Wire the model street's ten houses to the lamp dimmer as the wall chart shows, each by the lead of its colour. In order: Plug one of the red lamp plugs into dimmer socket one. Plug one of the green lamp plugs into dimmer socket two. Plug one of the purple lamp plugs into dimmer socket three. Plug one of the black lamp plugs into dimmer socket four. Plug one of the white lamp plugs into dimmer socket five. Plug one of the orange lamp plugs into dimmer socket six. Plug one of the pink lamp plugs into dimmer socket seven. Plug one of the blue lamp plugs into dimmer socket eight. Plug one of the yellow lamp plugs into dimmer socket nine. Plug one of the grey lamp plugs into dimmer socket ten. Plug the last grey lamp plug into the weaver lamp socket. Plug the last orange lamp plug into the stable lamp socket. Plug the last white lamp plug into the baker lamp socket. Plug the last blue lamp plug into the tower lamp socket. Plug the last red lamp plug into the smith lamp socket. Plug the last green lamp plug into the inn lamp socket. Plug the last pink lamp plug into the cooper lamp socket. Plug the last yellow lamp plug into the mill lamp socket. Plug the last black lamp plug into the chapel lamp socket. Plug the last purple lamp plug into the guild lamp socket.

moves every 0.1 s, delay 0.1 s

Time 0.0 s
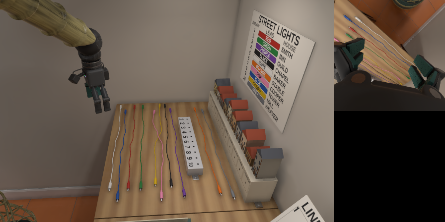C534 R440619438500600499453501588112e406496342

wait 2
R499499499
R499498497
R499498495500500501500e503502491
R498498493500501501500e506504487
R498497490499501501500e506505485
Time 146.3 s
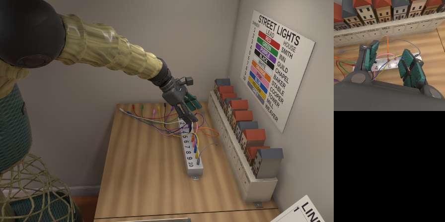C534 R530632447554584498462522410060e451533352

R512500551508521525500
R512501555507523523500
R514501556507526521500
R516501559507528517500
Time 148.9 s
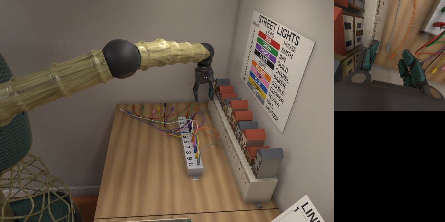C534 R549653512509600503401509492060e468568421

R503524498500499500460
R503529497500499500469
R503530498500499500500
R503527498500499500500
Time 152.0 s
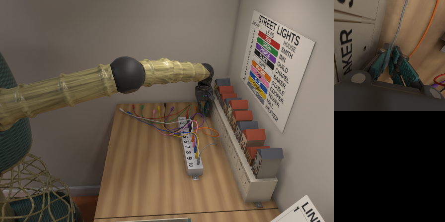C534 R551676511509600503401509490010e470582423

hold
hold
R499493500
R498484499500499500500
R498469496500495497500
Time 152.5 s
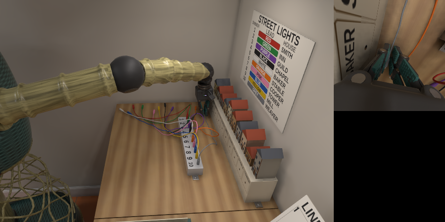C534 R551673511509600504401509489010e470579422

R498456492500490493500
R499445487500482487500
R499441483501474482500
R501440480500470479500
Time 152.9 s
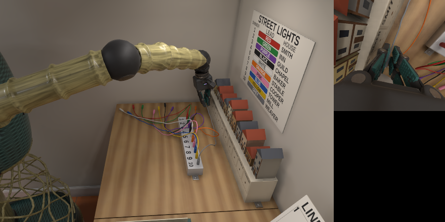C534 R551651506526596508411527464010e468559408

R501444478500469478500
R501459475499468478500
R501475470497468479500
R501488466495467478500
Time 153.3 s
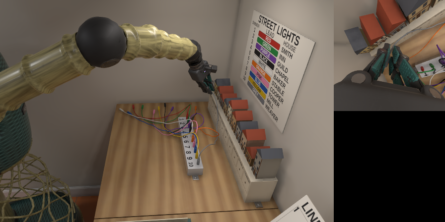C534 R551633495548584524450549428010e463544385

R501495464495467478500
R500499464494467478500
R501499464494468478500
R500500465493469478500
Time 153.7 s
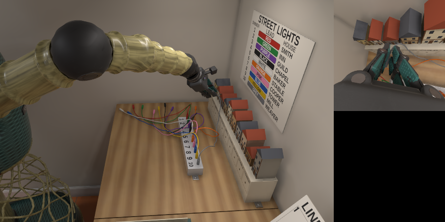C534 R551631479557570544508548413010e459543361

R500499466493470478500e490504456
R500499467492470477500e488498466
R500500468491470477500
R500500469490470477500
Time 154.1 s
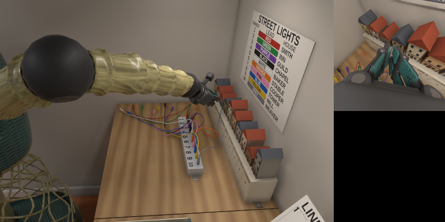C534 R551631465554557562560526424010e453541346

R500499470489471477500
R499498471487471477500e489481504
R499500470486471477500e492489500
R501501470485472478500e494489505
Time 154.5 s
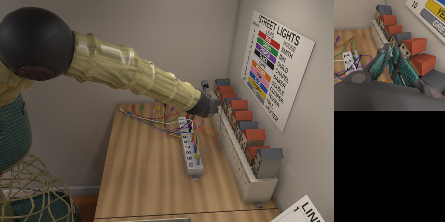C534 R551631451542553574590488458010e448532347

R500501474484472479500e495489509
R499500476482472479500e496489511
R500500474482472480500e497489512
R501500474481472482500
